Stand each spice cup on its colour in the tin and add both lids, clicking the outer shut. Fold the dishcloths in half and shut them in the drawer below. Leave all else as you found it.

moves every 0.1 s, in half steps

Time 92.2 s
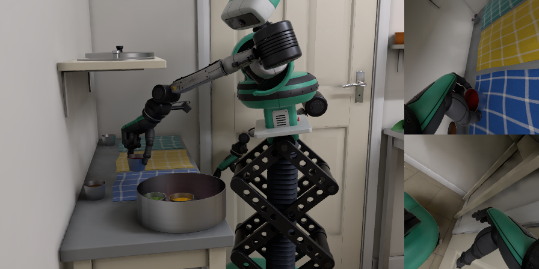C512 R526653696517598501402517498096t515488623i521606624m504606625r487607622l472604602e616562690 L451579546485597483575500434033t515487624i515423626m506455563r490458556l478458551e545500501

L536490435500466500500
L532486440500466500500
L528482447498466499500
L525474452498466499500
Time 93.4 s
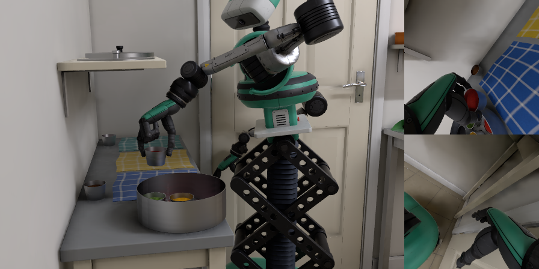C512 R526652696517598501402517498096t515488623i521606624m504606625r487607622l472604602e616562690 L469566513500597478600501503033t515487624i515423626m506455563r490458556l478458551e570487510

L533498445498466499500
L528500449498470499500
L524504456500474500500
L518508469500482500500
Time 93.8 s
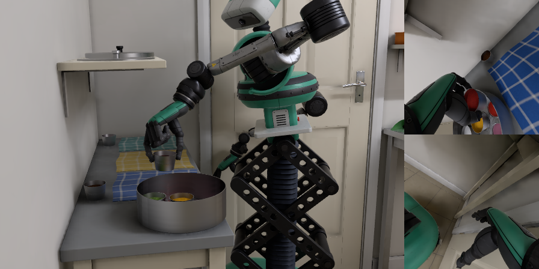C512 R526653696517598501402517498096t515488623i521606624m504606625r487607622l472604602e616562690 L474567504505597478597500523033t515487624i515423626m506455563r490458556l478458551e574486513

L513510480500488500500
L506506490498494499500
hold
hold
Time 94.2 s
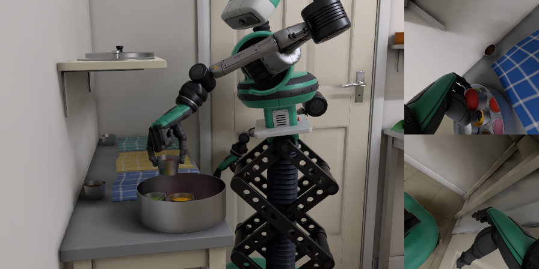C512 R526652696517598501402517498096t515488623i521606624m504606625r487607622l472604602e616562690 L476568500507597478595500531033t515487624i515423626m506455563r490458556l478458551e574486513

hold
L503502502
L505506503
L503510502
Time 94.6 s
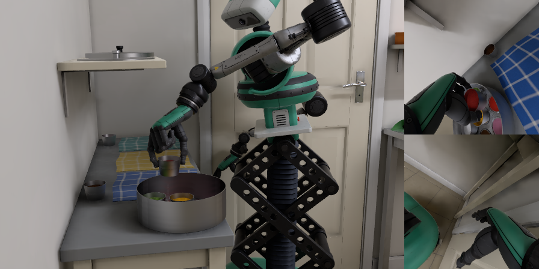C512 R526652696517598501402517498096t515488623i521606624m504606625r487607622l472604602e616562690 L477569500507597478595500531033t515487624i515423626m506455563r490458556l478458551e574486513

L501510503
L502510501501500498500
L502510501
L500512500
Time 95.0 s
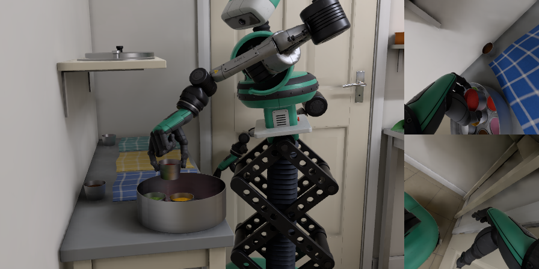C512 R526652696517598501402517498096t515488623i521606624m504606625r487607622l472604602e616562690 L477572500508597478595499531033t515487624i515423626m506455563r490458556l478458551e573487512

L500512500
L500510500
L500510500
L500512500
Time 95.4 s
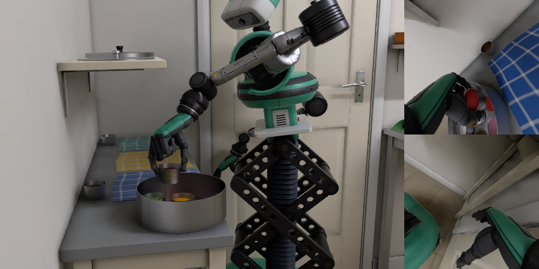C512 R526652696517598501402517498096t515488623i521606624m504606625r487607622l472604602e616562690 L477574500508597479595499531033t515487624i515423626m506455563r490458556l478458551e573488511

L500512500
L500510500
L500510500
L500510500
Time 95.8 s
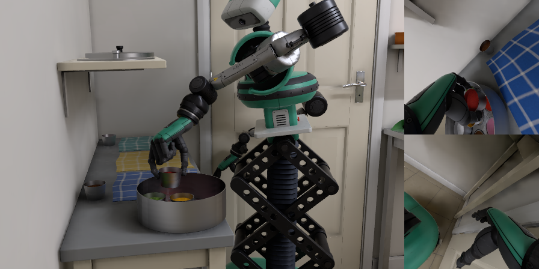C512 R526652696517598501402517498096t515488623i521606624m504606625r487607622l472604602e616562690 L477577500508597478595499531033t515487624i515423626m506455563r490458556l478458551e572489510

L500510500
L499510502
L501512503
L502512501
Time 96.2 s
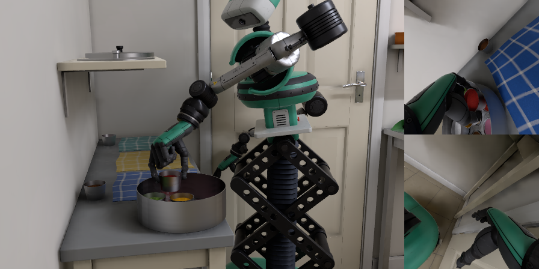C512 R526652696517598501402517498096t515488623i521606624m504606625r487607622l472604602e616562690 L477579500508597479595499531033t515487624i515423626m506455563r490458556l478458551e571490510

L500510500
L500510500
L500512500
L500512500
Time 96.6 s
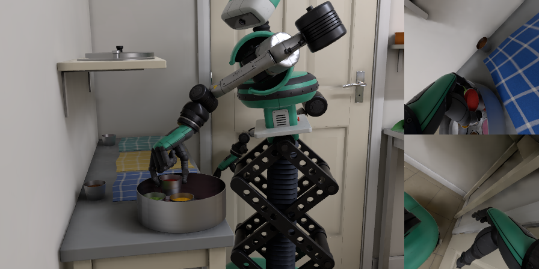C512 R526652696517598501402517498096t515488623i521606624m504606625r487607622l472604602e616562690 L477582500508597479595499531033t515487624i515423626m506455563r490458556l478458551e570491509

L499510502
L500510500
L500510500
L500512500
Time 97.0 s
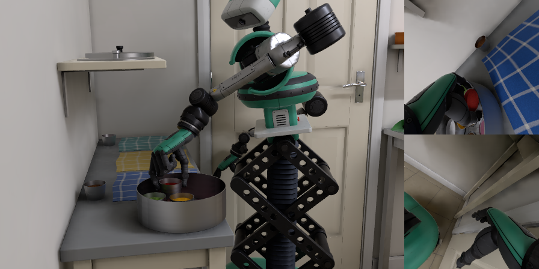C512 R526652696517598501402517498096t515488623i521606624m504606625r487607622l472604602e616562690 L477584500508597479595499531033t515487624i515423626m506455563r490458556l478458551e569492508

L500512500
hold
L500504500
hold
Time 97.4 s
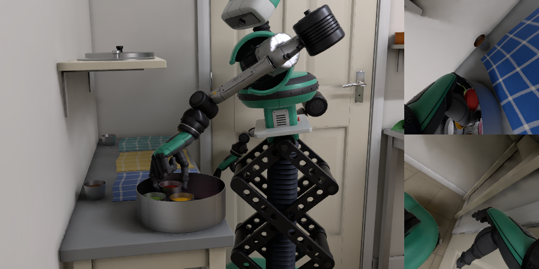C512 R526652696517598501402517498096t515488623i521606624m504606625r487607622l472604602e616562690 L477586500507597479595500531033t515487624i515423626m506455563r490458556l478458551e569493508

hold
hold
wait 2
L500502500500498500500
L500506500500496500500
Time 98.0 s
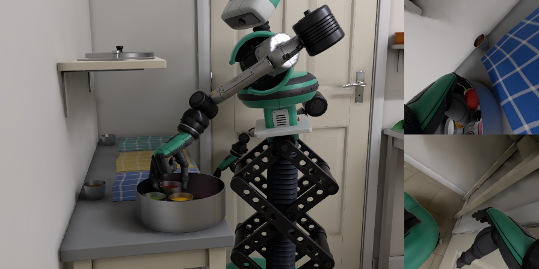C512 R526652696517598501402517498096t515488623i521606624m504606625r487607622l472604602e616562690 L477586500508597479595500531033t515487624i515423626m506455563r490458556l478458551e568493508

L500508500500494500500
L500508500500494500500
L500508500
L500506500
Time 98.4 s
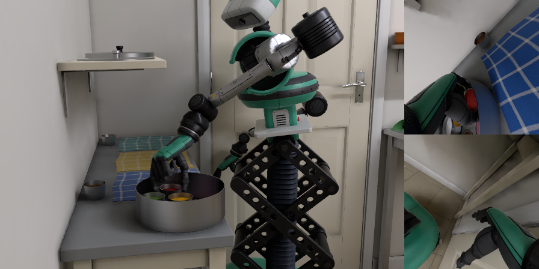C512 R526652696517598501402517498096t515488623i521606624m504606625r487607622l472604602e616562690 L477588500508597479594500535033t515487624i515423626m506455563r490458556l478458551e568495507

L500506500
L499506502
L499506502
L500498500
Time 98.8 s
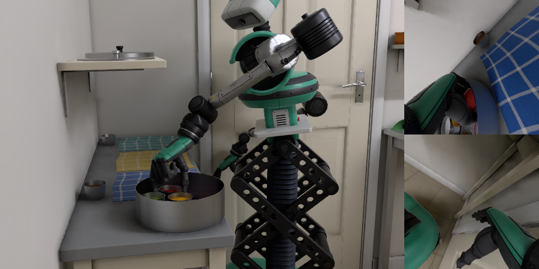C512 R526652696517598501402517498096t515488623i521606624m504606625r487607622l472604602e616562690 L477589500508597479594500535033t515487624i515423626m506455563r490458556l478458551e567495506

hold
L500498500
hold
hold
hold
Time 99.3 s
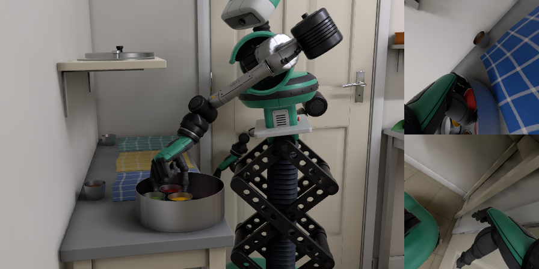C512 R526652696517598501402517498096t515488623i521606624m504606625r487607622l472604602e616562690 L477588500508597479594500535033t515487624i515423626m506455563r490458556l478458551e567495507

L502500501t500492499i501508499r500499500
L503500502502500501500t500497500i500503500r500499500
L504500500505498503500t500501500i500499500r500501500
L503500499510498503500t500501500i500499500r500501500
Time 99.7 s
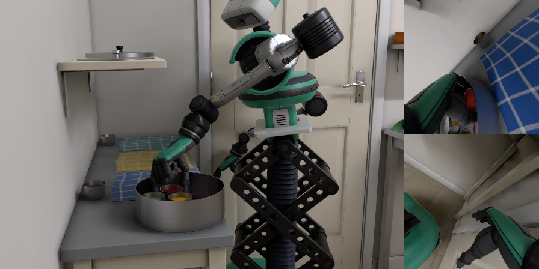C512 R526653696517598501402517498096t515488623i521606624m504606625r487607622l472604602e616562690 L478588500507598481593500535035t515488624i515421626m506455563r490458556l478458551e568495507

L504500497513498505500t500502500i500498500
L504500497513500505500t500503500i500498500
L502496497i500497500
L500490500503500502500t500501500
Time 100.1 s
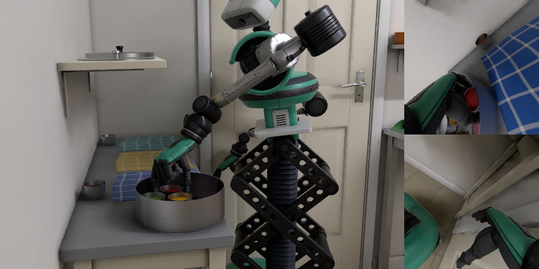C512 R526652696517598501402517498096t515488623i521606624m504606625r487607622l472604602e616562690 L478588500505599488593500536039t515491624i515418626m506455563r490458556l478458551e569493508

L499488502i500499500
L500486500t500499500i500499500m500501504r500501502l500501501
L500482500m500500506r500501506l501502505
L500478500m500500506r500501505l500501503
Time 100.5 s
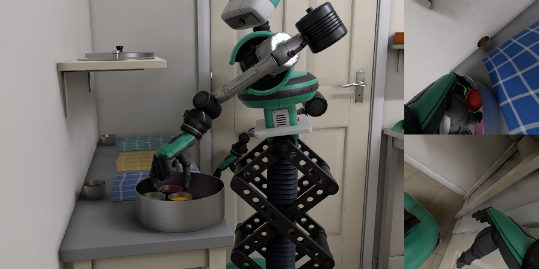C512 R526652696517598501402517498096t515488623i521606624m504606625r487607622l472604602e616562690 L478585500504599489593500536038t515490624i515417626m506456567r490459560l478460554e570491509

L500476500m500500506l501502505
L500472500m500501505r500500502l501501504
L500466500m500501504r500500502
L500460500m500500502r500500502
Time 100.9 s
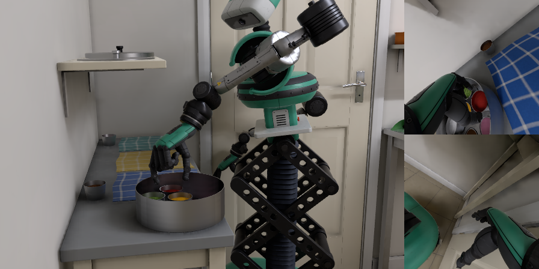C512 R526652696517598501402517498096t515488623i521606624m504606625r487607622l472604602e616562690 L478579500504599489593500536038t515490624i515417626m506457573r490459563l479461558e572488511

L500454500r500500502l500500502
L500454500r500500502e514480517
L500470500r500500502
L500488500
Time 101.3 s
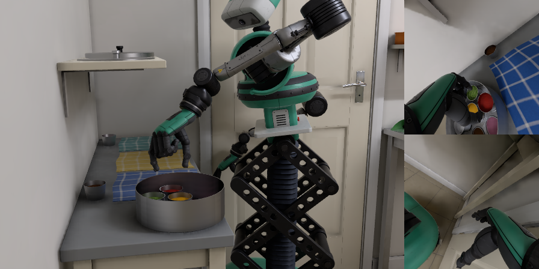C512 R526653696517598501402517498096t515488623i521606624m504606625r487607622l472604602e616562690 L478571501504599489593500535038t515490624i515417626m506456574r490459565l479461560e574483514

hold
hold
L494500510500506500500t501503500i500497500
L489500524498514499500t501508500i500491500
L482500540497524498500t500510500i500490500
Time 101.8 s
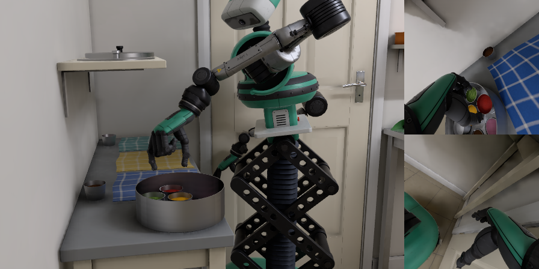C512 R526652696517598501402517498096t515488623i521606624m504606625r487607622l472604602e616562690 L477571502504599489594500533040t515491624i515415626m506456574r490459566l479461560e573483514

L479500550496532500500
L476500555497534501500
L474502554497534501500i500499500
L472502553496534500500
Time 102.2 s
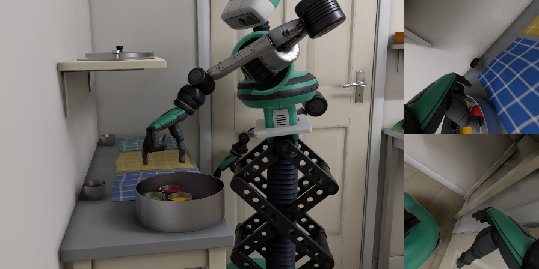C512 R526652696517598501402517498096t515488623i521606624m504606625r487607622l472604602e616562690 L473571512501599485599500511053t515500624i515407626m506456574r490459566l479461560e570483512

L475502553497536498500
L475502553498536499500
L473506552500534500500
L474514547500534500500e467516481
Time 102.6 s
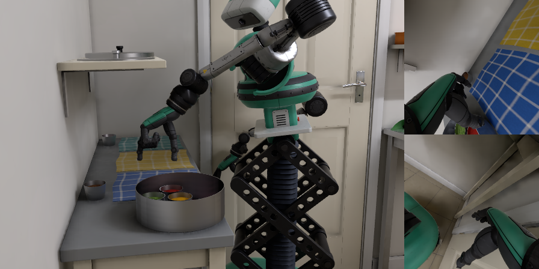C512 R526652696517598501402517498096t515488623i521606624m504606625r487607622l472604602e616562690 L467572523498598483599500485054t515500624i515406626m506456574r490459566l479461560e563483510

L473522544500536500500
L473528544500536500500
L472530546500534500500
L473528549502534501500
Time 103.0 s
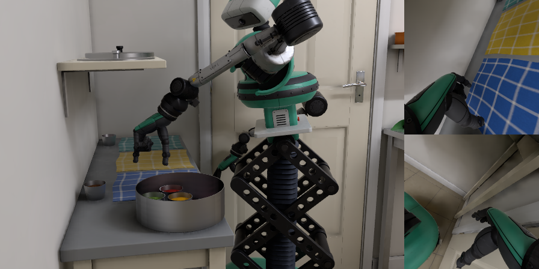C512 R526653696517598501402517498096t515488623i521606624m504606625r487607622l472604602e616562690 L461577534493598484591499458054t515500624i515406626m506456574r490459566l479461560e554488506

L471524555502534501500
L469520563500534500500
L466514573500532500500
L462508580500530500500
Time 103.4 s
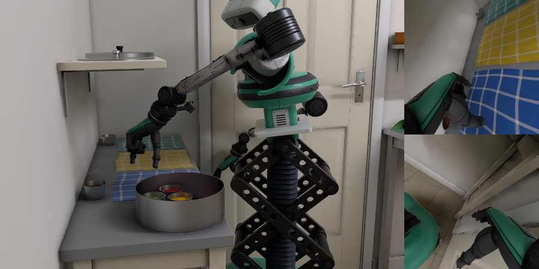C512 R526652696517598501402517498096t515488623i521606624m504606625r487607622l472604602e616562690 L454582547489598486578499437054t515500624i515406626m506456574r490459566l479461560e543496502

L461506590503530499500
L461506598503530499500
L460506604502530501500
L459506605500530500500
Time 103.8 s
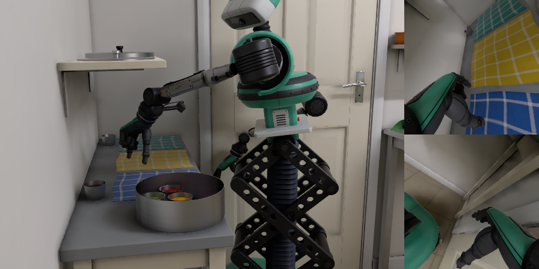C512 R526652696517598501402517498096t515488623i521606624m504606625r487607622l472604602e616562690 L446583567487599490562500421054t515500624i515406626m506456574r490459566l479461560e529513501

L461506606500530500500
L466504605500530500500
L469502604502526501500e421572550
L471502605502520501500
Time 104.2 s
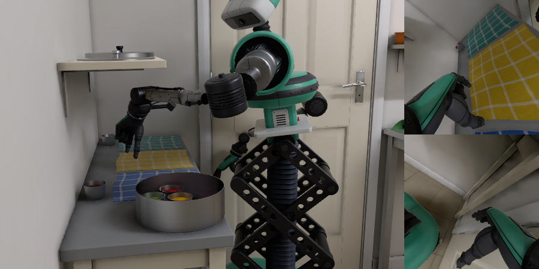C512 R526652696517598501402517498096t515488623i521606624m504606625r487607622l472604602e616562690 L439584589486599493544499410054t515500624i515406626m506456574r490459566l479461560e512532510

L473504606500516500500
L476504608500514500500
L478502609500514500500
L478502609502512501500
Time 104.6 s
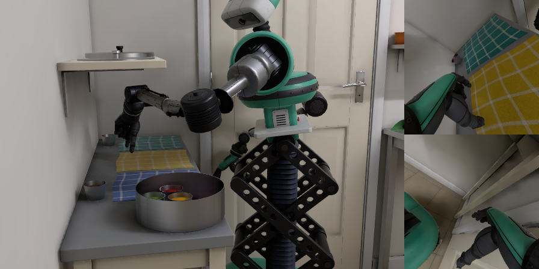C512 R526652696517598501402517498096t515488623i521606624m504606625r487607622l472604602e616562690 L433585612486599494534499406054t515500624i515406626m506456574r490459566l479461560e496543525

L479502607502512501500
L480502606500514500500
L479500603500514500500e451506587
L477502597502512501500e457500584
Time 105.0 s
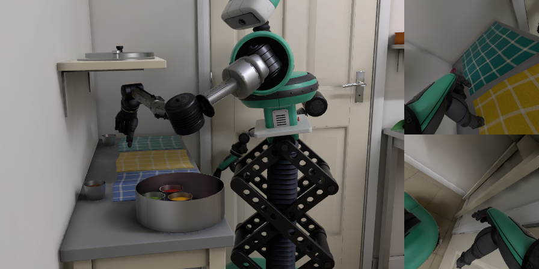C512 R526652696517598501402517498096t515488623i521606624m504606625r487607622l472604602e616562690 L429585635486599495524499403054t515500624i515406626m506456574r490459566l479461560e485547544

L478502593502512501500
L477504586502510501500
L476502583500508500500
L476504580
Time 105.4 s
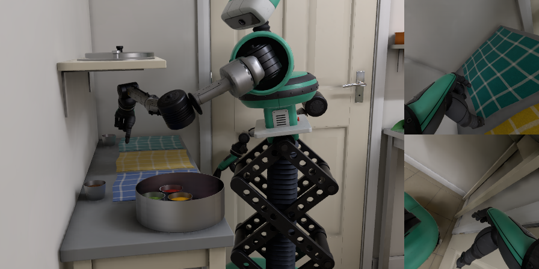C512 R526652696517598501402517498096t515488623i521606624m504606625r487607622l472604602e616562690 L424586653486599497517499401054t515500624i515406626m506456574r490459566l479461560e479546562

L476504580
L473508572
L471506560
L471506536
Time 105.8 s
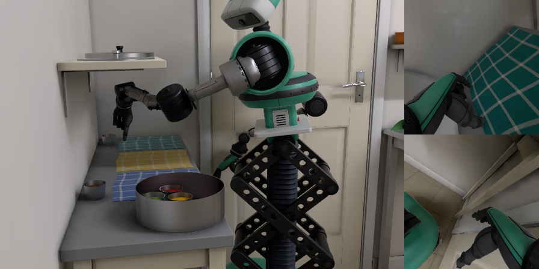C512 R526653696517598501402517498096t515488623i521606624m504606625r487607622l472604602e616562690 L419587669487599497516499401054t515500624i515406626m506456574r490459566l479461560e477544580

L466504515
L457504499
L451502493
L458502490
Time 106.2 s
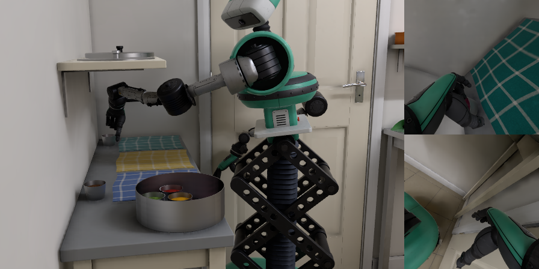C512 R526652696517598501402517498096t515488623i521606624m504606625r487607622l472604602e616562690 L411588671486599497516499401054t515500624i515406626m506456574r490459566l479461560e477540588

L468502491
L482500495
hold
hold
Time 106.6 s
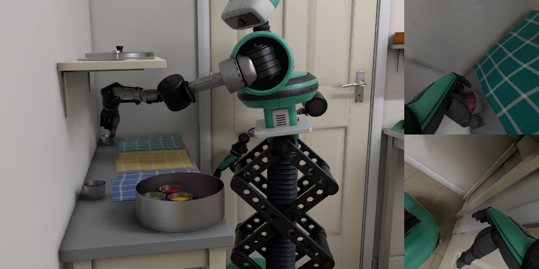C512 R526653696517598501402517498096t515488623i521606624m504606625r487607622l472604602e616562690 L406589669486599497516500401054t515500624i515406626m506456574r490459566l479461560e477538592

L497498498t500497500i500502500
L490498497t500495500i500504500e497486505
L488496498502500501500t500495500e496482507
L488496498t500495500i500504500e498486508
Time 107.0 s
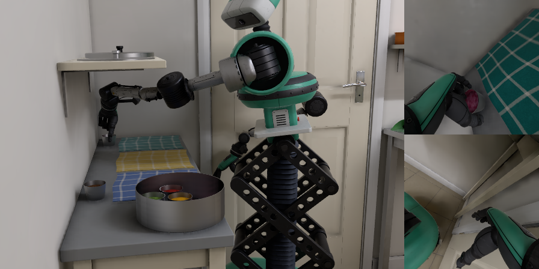C512 R526652696517598501402517498096t515488623i521606624m504606625r487607622l472604602e616562690 L404588669486599498516500401047t515496624i515410626m506456574r490459566l479461560e476535593

Lt500495500i500504500
Lt500495500i500504500
Lt500495500i500504500
Lt500496500i500504500
